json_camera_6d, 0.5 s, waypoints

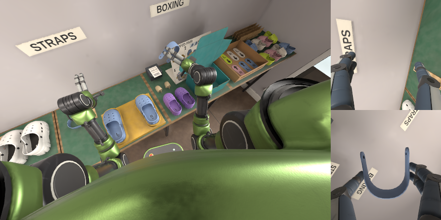R 30 -298 589, -75 -62 22, -42 19 -89, 92, tips 0 -54 145, 12 56 147, -12 54 147. L -434 -126 623, -41 -65 63, 13 65 75, 126, tips 0 75 145, 12 -74 147, -12 -74 147. Base. Camera 1620, 0 -40 -92
{"right": {"position": [0.030, -0.298, 0.589], "rotation": [-0.508, 0.760, 0.406, -0.421, 0.192, -0.887], "gripper": 0.092, "thumb": [0.000, -0.054, 0.145], "index": [0.012, 0.056, 0.147], "middle": [-0.012, 0.054, 0.147]}, "left": {"position": [-0.434, -0.126, 0.623], "rotation": [0.902, -0.394, 0.178, 0.133, 0.645, 0.752], "gripper": 0.126, "thumb": [0.000, 0.075, 0.145], "index": [0.012, -0.074, 0.147], "middle": [-0.012, -0.074, 0.147]}, "base": [0.000, 0.000, 0.000]}

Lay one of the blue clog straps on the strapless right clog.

{"right": {"position": [-0.020, -0.226, 0.623], "rotation": [-0.719, 0.512, -0.471, 0.146, -0.551, -0.821], "gripper": 0.077, "thumb": [0.000, -0.036, 0.145], "index": [0.012, 0.039, 0.148], "middle": [-0.012, 0.039, 0.148]}, "left": {"position": [-0.434, -0.126, 0.623], "rotation": [0.902, -0.394, 0.177, 0.134, 0.645, 0.752], "gripper": 0.126, "thumb": [0.000, 0.075, 0.145], "index": [0.012, -0.074, 0.147], "middle": [-0.012, -0.074, 0.147]}, "base": [0.000, 0.000, 0.000]}
